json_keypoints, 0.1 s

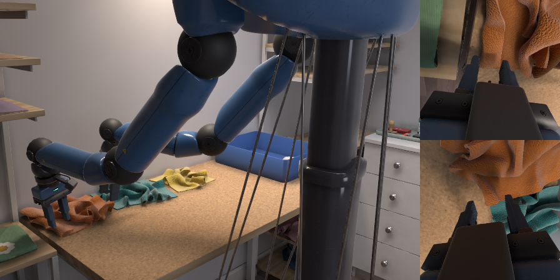R 618 -18 73, 15 -3 -99, 97 -20 16, 51. L 632 174 50, -1 -16 -99, -8 -98 16, 37. Base. Camera -388 924 615, 53 -81 -26, -84 -55 1
{"right": {"points": [599.9, -13.7, 191.7, 583.8, -10.4, 67.7, 652.3, -25.0, 78.7]}, "left": {"points": [633.1, 193.0, 168.0, 629.5, 145.4, 54.2, 633.9, 201.8, 44.9]}, "base": [0.0, 0.0, 0.000]}

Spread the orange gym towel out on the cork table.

{"right": {"points": [600.2, -13.8, 187.0, 584.3, -10.5, 62.9, 652.7, -25.1, 73.9]}, "left": {"points": [632.9, 193.1, 162.7, 629.3, 145.5, 49.0, 633.7, 201.9, 39.7]}}
